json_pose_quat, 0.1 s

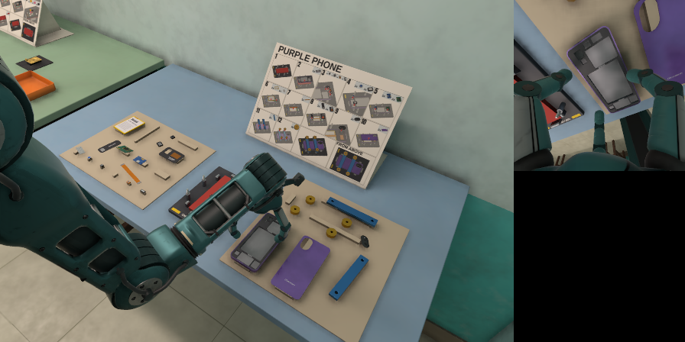R 447 -167 49, 0 0 -100, -97 -24 0, 92, tips 0 -54 152, 47 27 153, -47 27 153. Base. Camera -69 -293 719, 71 19 -68, 31 -95 6
{"arm": {"position": [0.447, -0.167, 0.049], "rotation": [0.000, 0.787, -0.616, -0.002], "gripper": 0.092, "thumb": [0.000, -0.054, 0.152], "index": [0.047, 0.027, 0.153], "middle": [-0.047, 0.027, 0.153]}, "base": [0.000, 0.000, 0.000]}

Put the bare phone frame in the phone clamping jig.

{"arm": {"position": [0.449, -0.170, 0.035], "rotation": [0.000, 0.788, -0.616, -0.002], "index": [0.047, 0.028, 0.153], "middle": [-0.047, 0.028, 0.153]}}
